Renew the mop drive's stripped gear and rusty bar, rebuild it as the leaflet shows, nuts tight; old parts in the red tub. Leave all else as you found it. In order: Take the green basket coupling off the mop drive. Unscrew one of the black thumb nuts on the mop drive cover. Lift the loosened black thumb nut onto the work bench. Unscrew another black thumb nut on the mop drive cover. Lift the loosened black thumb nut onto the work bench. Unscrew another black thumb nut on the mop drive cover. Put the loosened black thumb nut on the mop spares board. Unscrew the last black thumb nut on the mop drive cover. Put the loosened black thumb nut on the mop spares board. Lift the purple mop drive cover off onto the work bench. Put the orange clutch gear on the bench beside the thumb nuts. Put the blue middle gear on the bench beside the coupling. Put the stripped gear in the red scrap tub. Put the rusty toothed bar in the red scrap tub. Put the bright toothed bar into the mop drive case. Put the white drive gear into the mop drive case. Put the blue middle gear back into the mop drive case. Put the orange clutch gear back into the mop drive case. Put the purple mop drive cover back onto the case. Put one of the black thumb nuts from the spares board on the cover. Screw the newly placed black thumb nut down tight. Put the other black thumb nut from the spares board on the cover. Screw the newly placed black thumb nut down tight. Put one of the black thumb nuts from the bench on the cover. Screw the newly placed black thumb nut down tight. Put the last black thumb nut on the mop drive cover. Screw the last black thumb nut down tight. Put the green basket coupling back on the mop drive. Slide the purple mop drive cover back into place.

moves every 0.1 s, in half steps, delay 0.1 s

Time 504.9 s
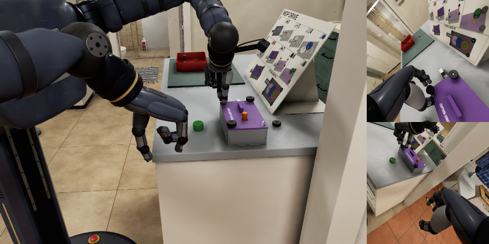C526 R486568358500600500590500543027t515517624i515575625m506543574r490541566l479539559e412518286 L524581450500600500499500400029t515475624i523431625m507431625r490459566l479461559e502506495

Lt500497500i500504500m500504500
L500498500500502500500i500504500m500504500
Lt500497500i500505500m500504500
L500500500500502500500i500505500m500504500
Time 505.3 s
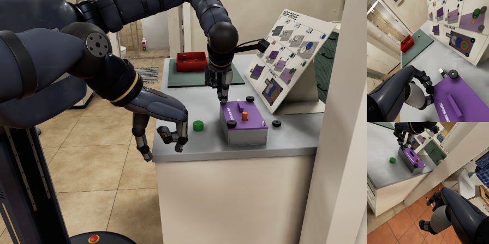C526 R486568358500600500590500543027t515517624i515575625m506543574r490541566l479539559e412518286 L524581450500600500498500400021t515472624i523436625m507436625r490459566l479461559e502506495

L500500500500510500500t500497500i500501500m500504500
L500500500500548500500i500502499m500501499
L500500500500590500500t501490497i499505498m499504498r500500498l500500498e481484540
L498500500500610500500t501484495i499509497m499506497r500500497l501500497
